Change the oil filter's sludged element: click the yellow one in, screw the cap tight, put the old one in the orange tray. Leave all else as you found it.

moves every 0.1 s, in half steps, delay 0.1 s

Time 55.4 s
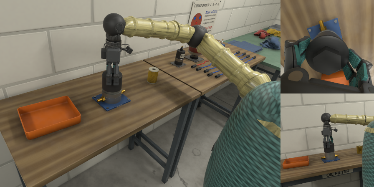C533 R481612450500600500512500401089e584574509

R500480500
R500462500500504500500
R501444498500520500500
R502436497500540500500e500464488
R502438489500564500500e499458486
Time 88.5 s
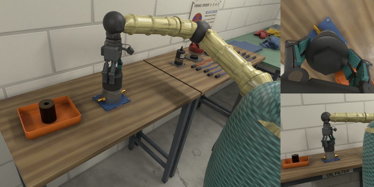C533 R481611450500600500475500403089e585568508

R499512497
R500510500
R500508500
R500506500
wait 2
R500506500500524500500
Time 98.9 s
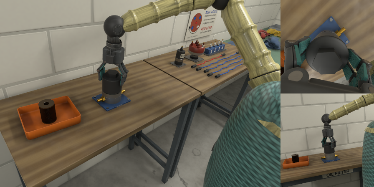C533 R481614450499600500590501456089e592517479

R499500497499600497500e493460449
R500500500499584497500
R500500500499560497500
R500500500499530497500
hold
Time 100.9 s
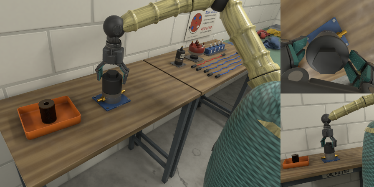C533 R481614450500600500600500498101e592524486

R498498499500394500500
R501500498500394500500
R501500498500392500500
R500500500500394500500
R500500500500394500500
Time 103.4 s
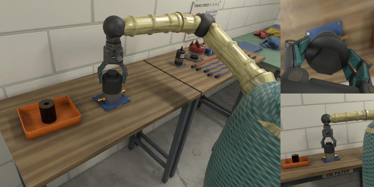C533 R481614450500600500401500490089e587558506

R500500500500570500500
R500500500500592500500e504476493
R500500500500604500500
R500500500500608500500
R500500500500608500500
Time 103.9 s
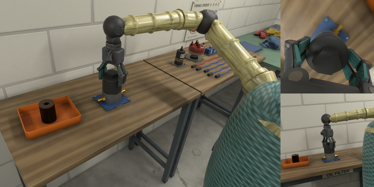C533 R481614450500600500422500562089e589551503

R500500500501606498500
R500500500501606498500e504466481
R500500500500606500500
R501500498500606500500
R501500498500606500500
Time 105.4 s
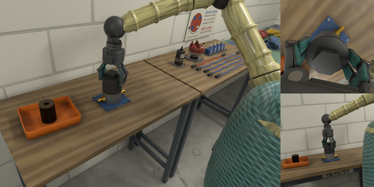C533 R481615450499600499590501456089e592518481

R499500497499592497500
R498500499499572497500
R498500499499544497500
hold
hold
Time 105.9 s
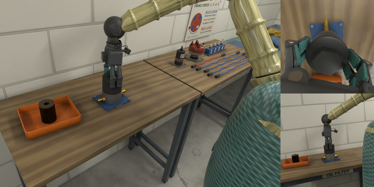C533 R481615450500600500534500406089e590508468

R500500500500500500500
hold
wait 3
R500500500500500500512
hold
hold
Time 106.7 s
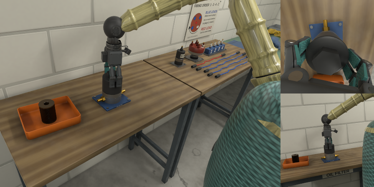C533 R481615450500600500534500406091e590508468

hold
R498500499498486499500
R499500497498462499500
R500500500500436500500
R500500500500414500500
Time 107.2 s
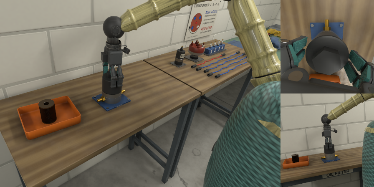C533 R481615450500600500551500414101e591512473

R500500500500400500500
R500502500500396500500
R500500500500396500500
R499500497499396502500
R498500499499396502500
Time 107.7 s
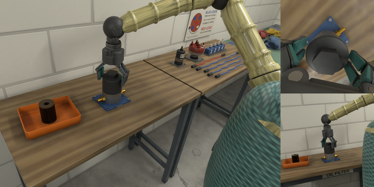C533 R481615450500600500598500481101e591522484

R500500500500394500500
R500500500500396500500
R501500498500396500500
R500500500500396500500
R500500500500396500500
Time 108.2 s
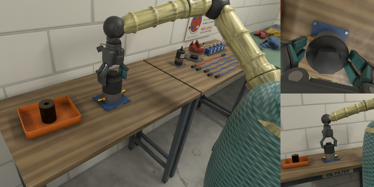C533 R481615450500600500562500579101e591536496

R498500499500396500500
R501500498500396500500
R501502498500396500500
R500502500500396500500
R498500499500394500500
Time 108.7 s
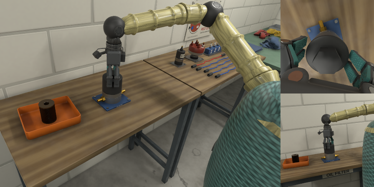C533 R481615450500600500478500598101e590545501

R498500499500396500500e493540517
R500500500500396500500
R500500500500396500500
R500500500500406500500
R499500497500426500500
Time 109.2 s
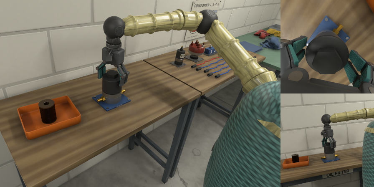C533 R481615450500600500406500535101e588555505

R501500498500452500500
R500500500500478500500
hold
hold
hold
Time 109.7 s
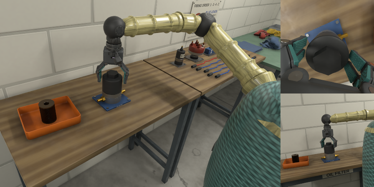C533 R481615450500600500400500496101e588558506

R501500498500500500475
hold
hold
hold
hold
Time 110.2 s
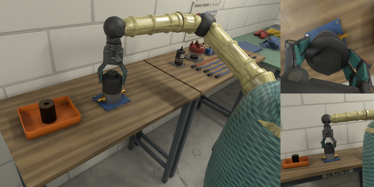C533 R481615450500600500400500496089e588558506

hold
R500500500501514498500
R500500500501536498500
R500500500501562498500e501484494
R500500500501586498500
R500500500501600498500
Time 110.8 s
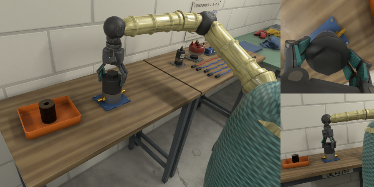C533 R481615450500600500405500530089e588556505

R500500500501604498500
R500500500499604497500e504470486
R500500500498606499500
R500500500498604499500
R500500500498606499500
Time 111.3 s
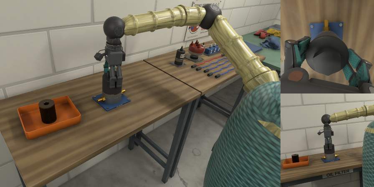C533 R481615450500600500472500596089e589547501

R500500500498606499500e503466483
R501500498498604499500
R501500498498604499500
R501500498498604499500
R501500498500604500500
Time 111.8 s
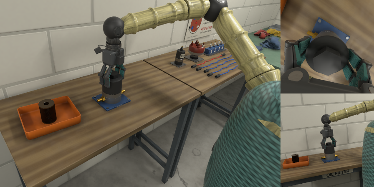C533 R481615450500600500565500576089e590536496

R501500498500604500500
R501500498500604500500
R501500498500606500500e501458463
R501500498500606500500
R501500498501604498500
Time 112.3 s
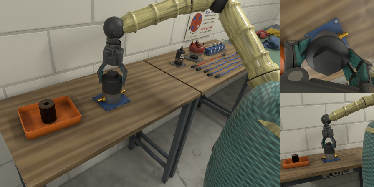C533 R481615450500600499599500487089e591524487

R499500497501596498500
R499500497501580498500
R498500499501564498500
R500500500501554498500
R500500500500546500500
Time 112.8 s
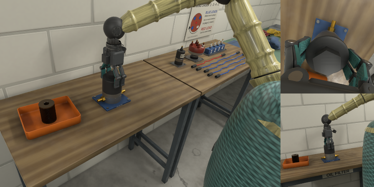C533 R481615450500600500560500420089e591513474

R500500500500540500500
R500500500500530500500
hold
R498500499500510500500
hold
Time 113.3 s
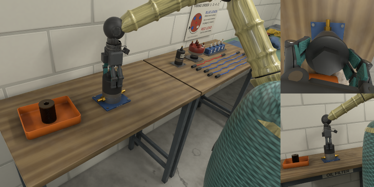C533 R481615450500600500545500411089e590510471

hold
R500500500500508500523
hold
hold
hold
R501488498
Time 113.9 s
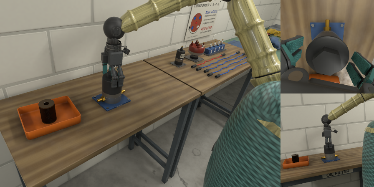C533 R481615450500600500542500409112e590510470

R501470498
R500448500
R500430500e519486495
R512422495501500503500e535478495
R532420489504500509500e563464491
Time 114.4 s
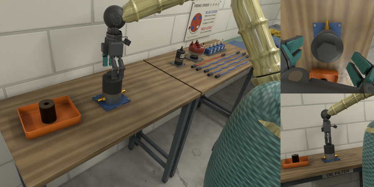C533 R482601449499600500542500409112e596506469

R555426481506500517500
R573448475509500524500
R577466476508500526500e616444469
R569476478506500522500e604444450
R558480481506500517500e587450442
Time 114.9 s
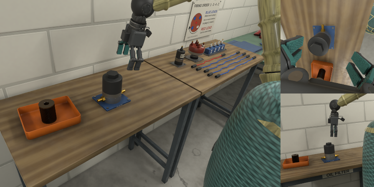C533 R498588444480598506540514410112e618495465

R544486484505500515500e567464449
R531490490504500509500e547476463
R515494497e522490483
R503498499500500500500e505496496
Re499500502
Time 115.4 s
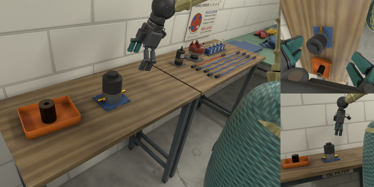C533 R507585442471595509539521410112e635486453

hold
hold
hold
hold
hold
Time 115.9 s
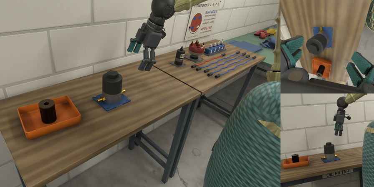C533 R507585442471595509539521410112e635486454

hold
hold
hold
hold
hold
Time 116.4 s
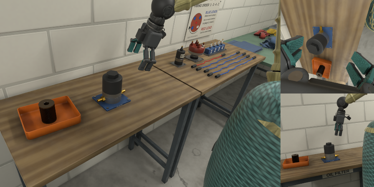C533 R507585442471595509539521410112e635486454

done
